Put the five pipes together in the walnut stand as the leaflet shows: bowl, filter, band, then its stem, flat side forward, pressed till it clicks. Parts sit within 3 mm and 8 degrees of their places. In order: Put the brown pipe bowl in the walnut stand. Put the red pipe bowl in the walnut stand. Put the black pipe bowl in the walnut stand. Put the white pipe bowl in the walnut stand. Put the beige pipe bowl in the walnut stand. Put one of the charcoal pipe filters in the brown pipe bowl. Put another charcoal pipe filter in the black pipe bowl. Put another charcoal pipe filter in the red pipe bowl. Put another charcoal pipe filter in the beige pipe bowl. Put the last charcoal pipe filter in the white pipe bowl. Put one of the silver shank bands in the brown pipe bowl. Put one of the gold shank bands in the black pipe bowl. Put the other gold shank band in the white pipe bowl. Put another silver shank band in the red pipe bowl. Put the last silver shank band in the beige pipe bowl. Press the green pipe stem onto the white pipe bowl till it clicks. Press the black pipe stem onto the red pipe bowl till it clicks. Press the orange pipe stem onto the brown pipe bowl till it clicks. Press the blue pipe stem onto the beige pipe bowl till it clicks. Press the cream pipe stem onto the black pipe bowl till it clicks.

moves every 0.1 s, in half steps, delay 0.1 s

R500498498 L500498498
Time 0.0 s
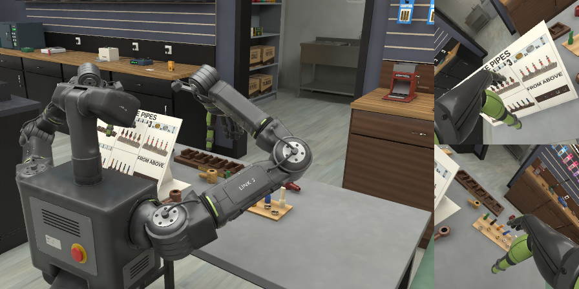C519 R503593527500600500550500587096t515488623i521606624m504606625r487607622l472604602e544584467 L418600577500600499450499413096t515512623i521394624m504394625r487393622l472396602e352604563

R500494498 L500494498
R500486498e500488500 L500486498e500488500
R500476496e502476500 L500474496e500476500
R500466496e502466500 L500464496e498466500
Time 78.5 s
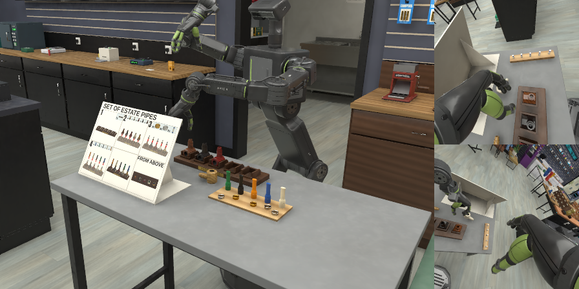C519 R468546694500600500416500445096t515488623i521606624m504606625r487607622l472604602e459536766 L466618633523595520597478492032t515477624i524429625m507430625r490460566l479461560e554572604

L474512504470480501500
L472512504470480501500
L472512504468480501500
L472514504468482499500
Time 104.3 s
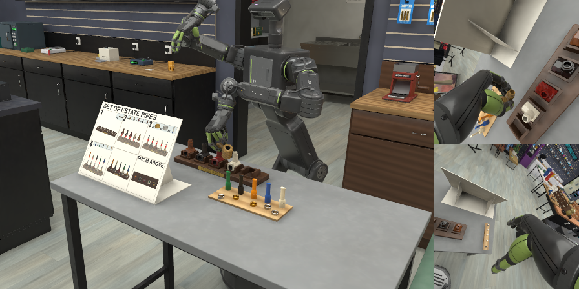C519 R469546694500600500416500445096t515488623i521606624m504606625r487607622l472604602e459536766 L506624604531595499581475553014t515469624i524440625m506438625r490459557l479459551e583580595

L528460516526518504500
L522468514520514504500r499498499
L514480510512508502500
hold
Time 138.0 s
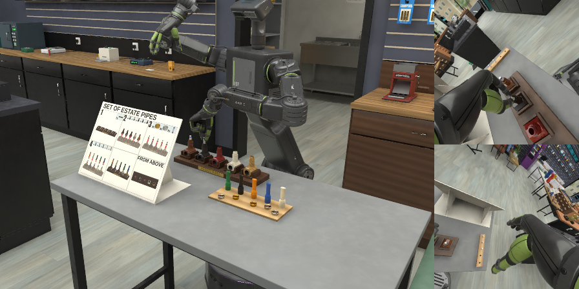C519 R448546677500600500417500444096t515488623i521606624m504606625r487607622l472604602e438536749 L488627635502600498569497428000t515464624i516444625m507456569r490459561l479460555e566584580

L502508502e500500500
L502504502e500496498
hold
hold
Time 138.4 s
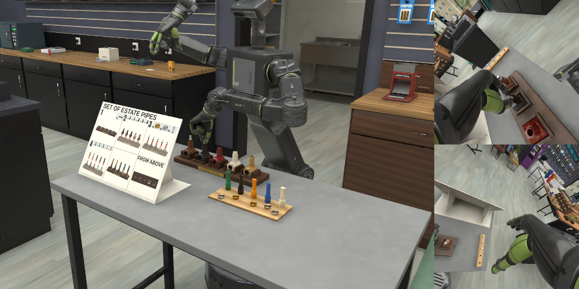C519 R448546677500600500417500444096t515488623i521606624m504606625r487607622l472604602e438536749 L488630635502600498569497428000t515464624i516444625m507456569r490459561l479460555e566584580

hold
hold
Lt500498500i500502500
Lt500501500i500500501
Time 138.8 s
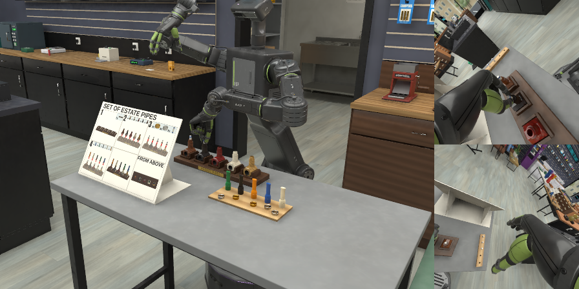C519 R448546677500600500417500444096t515488623i521606624m504606625r487607622l472604602e438536749 L488630635502600498569497428000t515464624i516444625m507456569r490459561l479460555e566584580

Lt500502500i500498500
Lt500504499i500496499
Lt500503500
Lm500500501
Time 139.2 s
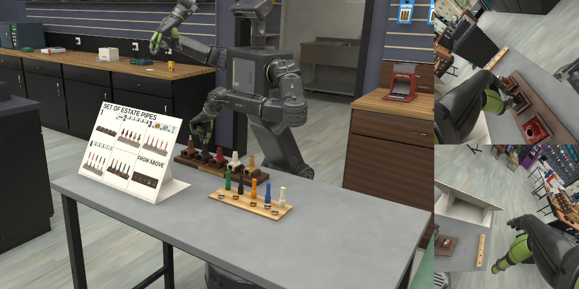C519 R448546677500600500417500444096t515488623i521606624m504606625r487607622l472604602e438536748 L488630635502600498569497428003t515467624i516441625m507456569r490459561l479460555e566584580

Lm500500502r500500502l500500502
Li499499501m500501503
Lm500501503r500501503
Li499499500m500500502r500500502l500500502
Lm500500502r500500502
Lm499500502r500500502
Lm499500502
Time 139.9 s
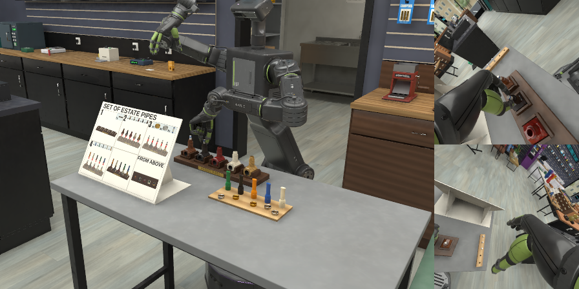C519 R448546677500600500417500444096t515488623i521606624m504606625r487607622l472604602e438536748 L488630635502600498569497428005t515468625i515438625m507457573r490460565l478460558e566584580

L502484502t500502500i500497500l501501501
L500458502
L494440506t500502500
L482438516502502500500
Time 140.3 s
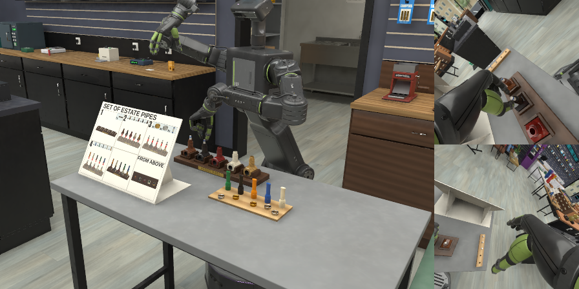C519 R448546677500600500417500444096t515488623i521606624m504606625r487607622l472604602e438536748 L487624635502600498569497428008t515470625i516436625m506457574r490460566l479461559e566582580

L463454529502506500500
L441480547500510500500
L429506557500512500500
L427520559500514502500e407512534
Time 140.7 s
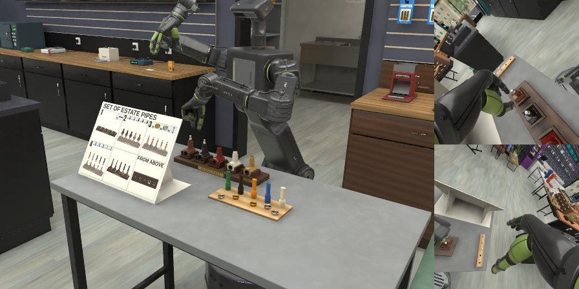C519 R448546677500600500417500444096t515488623i521606624m504606625r487607622l472604602e438536748 L477617642502600498565497424009t515470625i516436625m506457574r490460566l479461559e554581581

L427528559500514502500e415516539
L427530559500512502500e415516547
L427530559502512504500
L427528557502512504500
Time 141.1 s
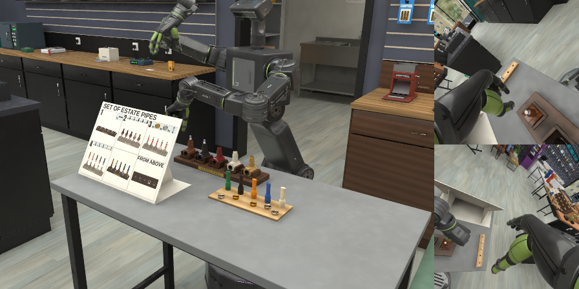C519 R448546677500600500417500444096t515488623i521606624m504606625r487607622l472604602e438536749 L461623655502600499557498418009t515470625i516436625m506457574r490460566l479461559e534584590

L429528555500512502500
L427530557500514504500
L429532557502512504500
L431534555502512502500
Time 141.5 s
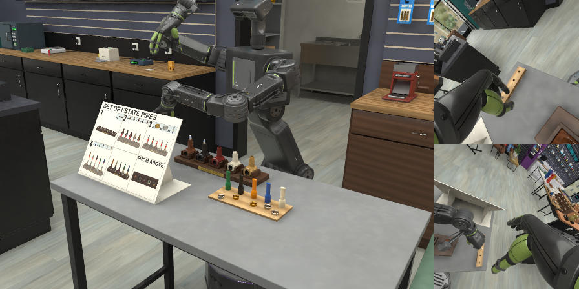C519 R448546677500600500417500444096t515488623i521606624m504606625r487607622l472604602e438536749 L444630667501600500549499413009t515470625i516436625m506457574r490460566l479461559e518587604

L437536549500510504500
L449538539500508504500e459504567
L468536525500506502500e473498548
L486528510e488498524
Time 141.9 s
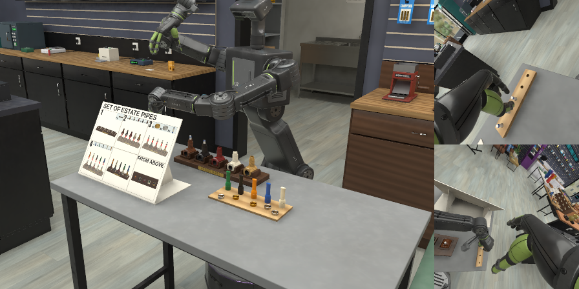C519 R448546678500600500417500444096t515488623i521606624m504606625r487607622l472604602e438536749 L431639677500600500542500409009t515470625i516436625m506457574r490460566l479461559e507589620

L498518500e496500508
L502506498500500502500
hold
hold
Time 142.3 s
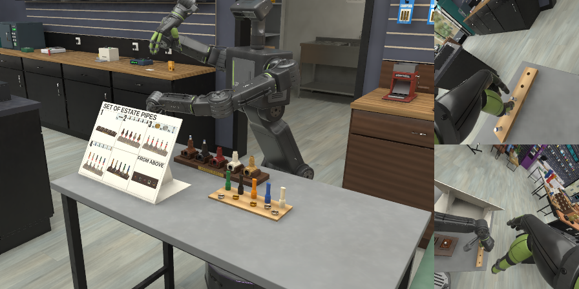C519 R448546677500600500417500444096t515488623i521606624m504606625r487607622l472604602e438536748 L430642678500600500541500409009t515470625i516436625m506457574r490460566l479461559e505589623

hold
hold
L504498498
hold
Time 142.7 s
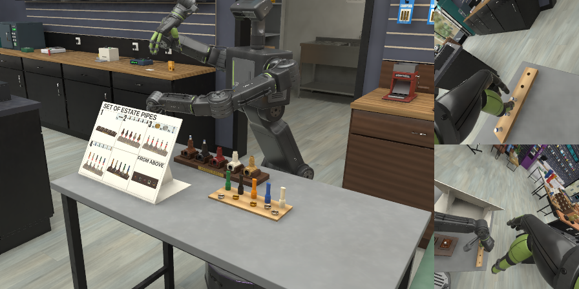C519 R448546677500600500417500444096t515488623i521606624m504606625r487607622l472604602e438536749 L430642678500600500541500409009t515470625i516436625m506457574r490460566l479461559e505589623

L504496496
L504496498
hold
hold
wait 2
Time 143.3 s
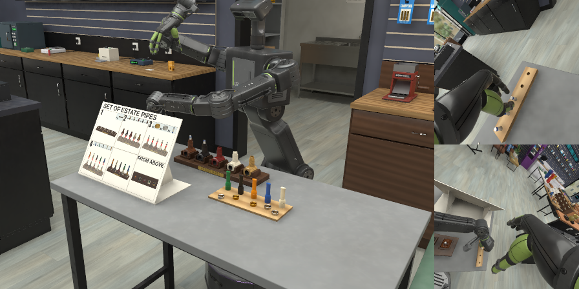C519 R448546677500600500417500444096t515488623i521606624m504606625r487607622l472604602e438536749 L430642678499600500541500409009t515470625i516436625m506457574r490460566l479461559e505589623

hold
L502502502500500502500
L502506502e496498504
L502510502e496494504
L502512500e496496504
L504514500e496502506
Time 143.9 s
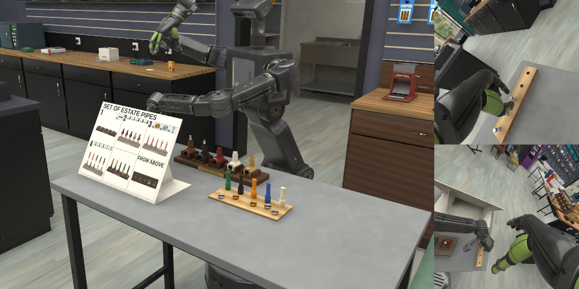C519 R448546677500600500417500444096t515488623i521606624m504606625r487607622l472604602e438536749 L430644678499600500541501409009t515470625i516436625m506457574r490460566l479461559e505589623

L504512500t500498500i499500500
L502508500t500494498i500503499m500500498r500500499l500500499
L502506500t500498500i500502500m501500500r499500500l500500501
Lt500496499i500503499m500500499r500500499l500500499
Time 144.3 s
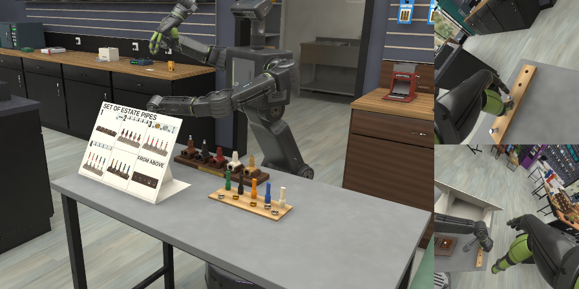C519 R448546677500600500417500444096t515488623i521606624m504606625r487607622l472604602e438536749 L429647678499600500541501409007t515469624i515437625m506457574r490460566l479461559e505589623

Lm500500498r500499498l500500498
Lt500497501i500502501m500500501r500499500l500500501
Lt500498501m500500501r500500501l500500501
Lt500497501i500502501
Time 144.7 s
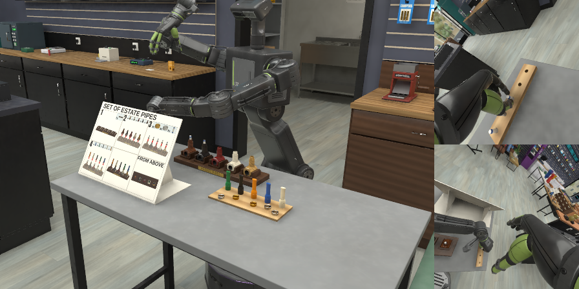C519 R448546677500600500417500444096t515488623i521606624m504606625r487607622l472604602e438536749 L429647678499600500541501409002t515465624i516439625m506457573r490459565l479461558e505590624

Lt500495500i501505500
Lt500494500i501506500
Lt500498499i500502499
Lt500495498i500505498m500500499r500500498l500500499
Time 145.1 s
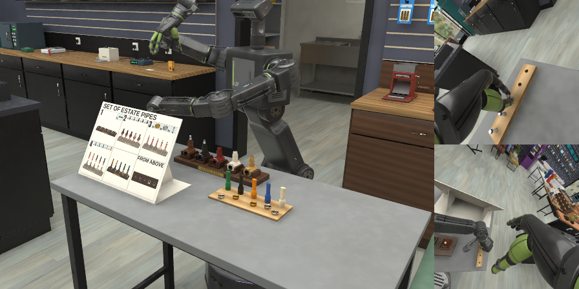C519 R448546677500600500417500444096t515488623i521606624m504606625r487607622l472604602e438536749 L429647678499600500541501409000t515462625i516441626m506457574r490460566l478461559e505590624

Lm500500497r500500497l500500497
Lt501493498i501507498
Lm500500497r500500497
Lm500500497r500499498l501499498
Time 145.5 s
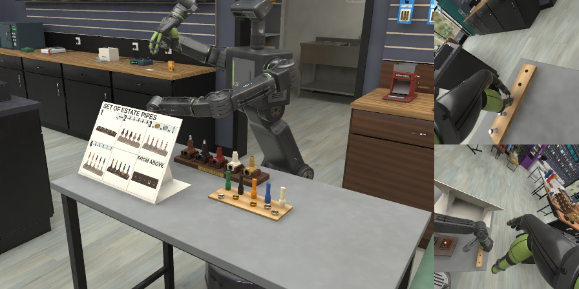C519 R448546677500600500417500444096t515488623i521606624m504606625r487607622l472604602e438536749 L429647678499600500541501409000t515462625i516442626m506456572r490460564l478461557e505590624

hold
hold
L504482500
L504466498
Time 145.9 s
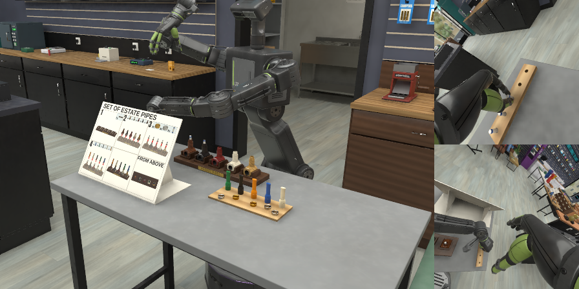C519 R448546677500600500417500444096t515488623i521606624m504606625r487607622l472604602e438536749 L430647678499600500541501409000t515462625i516442626m506456569r490459562l479460555e505590624

L506448496
L514436490
L532432477502502500500
L551438463e533472437
